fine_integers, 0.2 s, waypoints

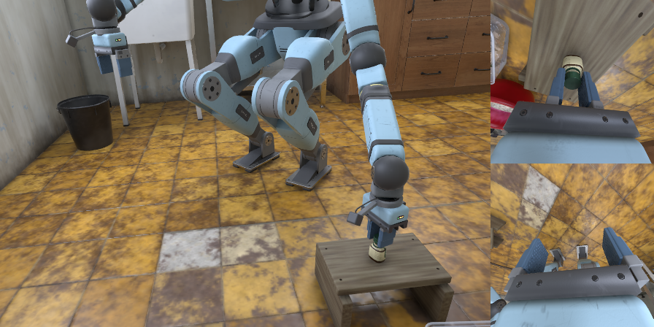R 570 -150 564, 0 0 -100, 0 -100 0, 94. L 414 618 202, 0 0 -100, -48 -87 0, 25. Camera 1110 808 737, -68 -59 -44, -64 77 -5
57009,-14989,56389,-31416,12,-9,9400,41399,61773,20242,-30395,7852,-55,2544

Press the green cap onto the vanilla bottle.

57007,-14984,56392,-31415,13,-8,9400,41318,61680,20132,-30374,7848,-46,1
